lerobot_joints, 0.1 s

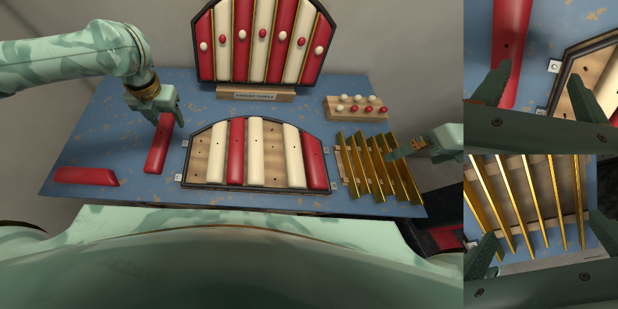R joints 27 110 -36 125 -105 76 4, 333 -459 105, 1 -1 -100, -1 -100 1, 110. L joints 93 52 -88 123 118 -107 104, 419 206 93, 0 -1 -100, -1 -100 1, 68. Torso joints 267. Base. Head 3 66. Camera 155 3 472, 41 2 -91, 5 -100 0
{"right_j1.pos": 27.5, "right_j2.pos": 110.3, "right_j3.pos": -36.0, "right_j4.pos": 125.3, "right_j5.pos": -105.3, "right_j6.pos": 75.8, "right_j7.pos": 3.9, "right_grip.pos": 100, "left_j1.pos": 92.6, "left_j2.pos": 52.3, "left_j3.pos": -88.3, "left_j4.pos": 123.4, "left_j5.pos": 117.7, "left_j6.pos": -107.2, "left_j7.pos": 104.5, "left_grip.pos": 62, "t1.pos": 267.0, "forward.pos": 0.0, "left.pos": 0.0, "turn_left.pos": 0.0, "pan.pos": 3.0, "tilt.pos": 65.9}

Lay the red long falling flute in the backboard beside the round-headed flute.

{"right_j1.pos": 27.4, "right_j2.pos": 110.2, "right_j3.pos": -35.9, "right_j4.pos": 125.3, "right_j5.pos": -105.4, "right_j6.pos": 75.9, "right_j7.pos": 4.0, "right_grip.pos": 100, "left_j1.pos": 88.5, "left_j2.pos": 59.5, "left_j3.pos": -87.4, "left_j4.pos": 122.6, "left_j5.pos": 113.7, "left_j6.pos": -104.9, "left_j7.pos": 95.5, "left_grip.pos": 62, "t1.pos": 266.9, "forward.pos": 0.0, "left.pos": 0.1, "turn_left.pos": 0.0, "pan.pos": 3.0, "tilt.pos": 65.9}
